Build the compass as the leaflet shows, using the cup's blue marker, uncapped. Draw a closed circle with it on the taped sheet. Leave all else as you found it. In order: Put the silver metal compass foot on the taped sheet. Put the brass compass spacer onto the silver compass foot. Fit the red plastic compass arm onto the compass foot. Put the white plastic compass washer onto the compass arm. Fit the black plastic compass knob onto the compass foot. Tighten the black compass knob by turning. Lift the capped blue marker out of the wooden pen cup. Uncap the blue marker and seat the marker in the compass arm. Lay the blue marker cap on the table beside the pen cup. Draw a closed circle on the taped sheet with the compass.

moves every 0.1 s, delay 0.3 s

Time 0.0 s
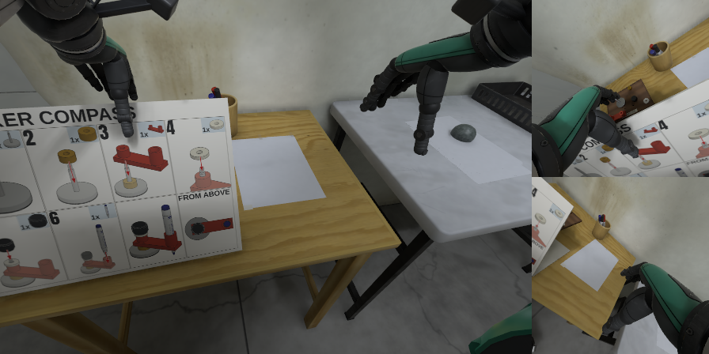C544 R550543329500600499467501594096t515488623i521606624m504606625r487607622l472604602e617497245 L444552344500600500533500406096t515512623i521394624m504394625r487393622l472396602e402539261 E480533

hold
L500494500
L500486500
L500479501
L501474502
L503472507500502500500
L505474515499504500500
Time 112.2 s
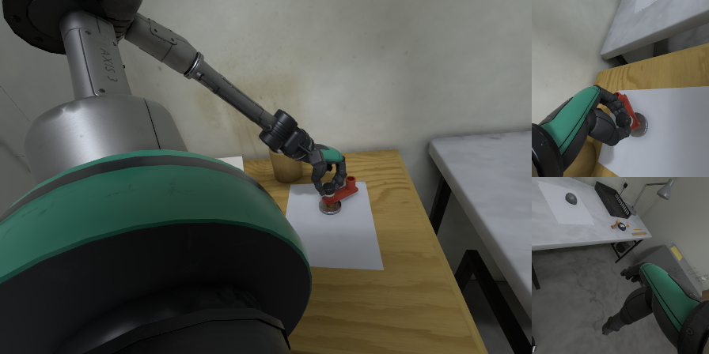C536 R604545181499600500592501539096t515488623i521606624m504606625r487607622l472604602e524500108 L520598368500600501404500474021t516476624i524439625m507440625r491460561l479461555e452488330 E567532

L499502499499548500500
L499502500499548500500r499499499l500499498
L499502501500548500500
L499502501500548500500e521525515
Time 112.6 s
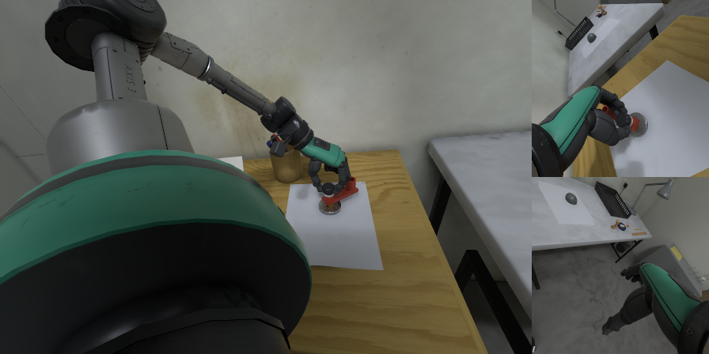C536 R604545181499600500592501539096t515488623i521606624m504606625r487607622l472604602e524500108 L520598367500600500410500544021t515476624i524440625m507440625r491459558l479460553e455497338 E567532

L499502501500548500500r500499499l500499499
L499503501499548501500e533513508
L499502501500548501500
L500503501500548500500
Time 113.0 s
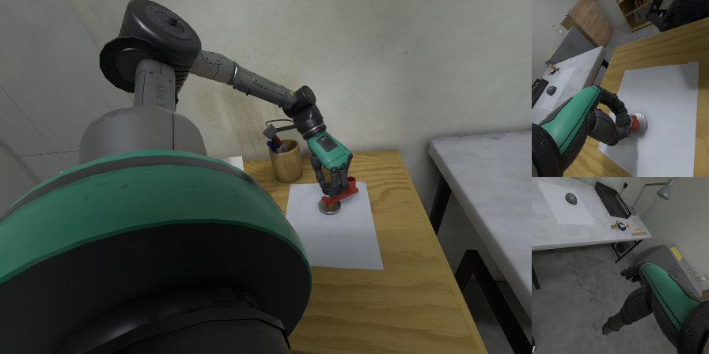C536 R604545181499600500592501539096t515488623i521606624m504606625r487607622l472604602e524500108 L519598367500600500463500593021t515476624i524440625m507440626r490458557l478459551e464507344 E567532

L501503501500548500500
L500502502500548500500
L501503502499548500500
L501503502500548500500
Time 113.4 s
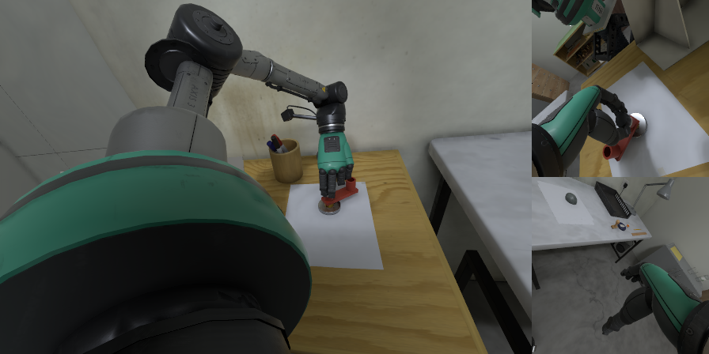C536 R604545181499600500592501539096t515488623i521606624m504606625r487607622l472604602e524500109 L518598367500600500533500594021t515476624i524440625m507440625r490458556l478458551e478508344 E567532

L502503501500549500500
L502503501500548500500
L502503502500546499500
L502503501500542499500
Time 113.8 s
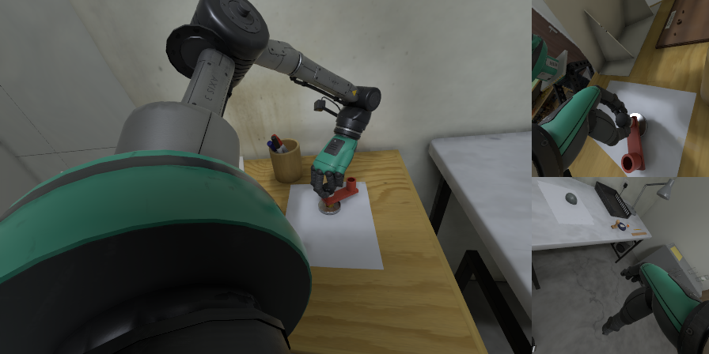C536 R604545181499600500592501539096t515488623i521606624m504606625r487607622l472604602e524500109 L518598367500600500587500549021t515476624i524440625m507440626r490458556l478458551e484503342 E567532

L503503500500535499500
L503503500500526500500
L503503500499514500500
L503503500499505499500
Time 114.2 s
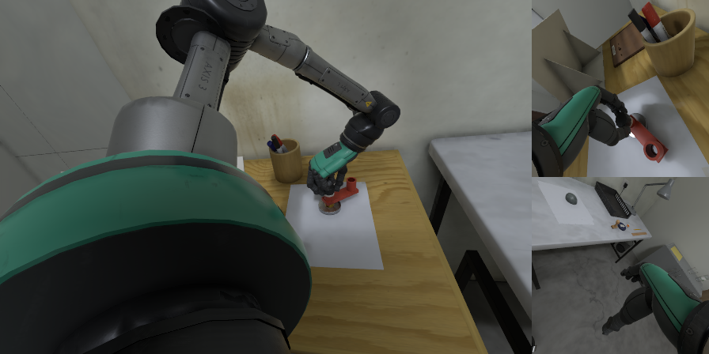C536 R604545181499600500592501539096t515488623i521606624m504606625r487607622l472604602e524500109 L518599367500600500599501485021t515476624i524440625m507440626r490458556l478458551e483498340 E567532

hold
hold
L502501499t501485497i499507498m499508497
L502500499500500499500t500499500i500501500m500501500
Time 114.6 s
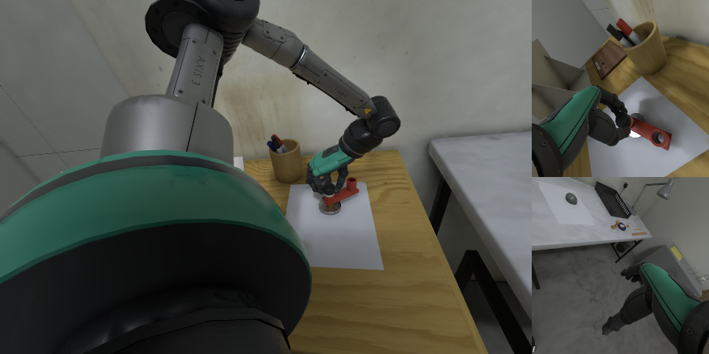C536 R604545181499600500592501539096t515488623i521606624m504606625r487607622l472604602e524500108 L518599368499600500594501467021t515476624i524440625m507440626r490458556l478458551e482497339 E567532

Lt500501500i500499500m500499500
L502501500500497499500t500501500i500498500m500499500
L502501500500488499500t500502499i499498499m500498499
L502500500500477500500t500503500i499498500m500498500
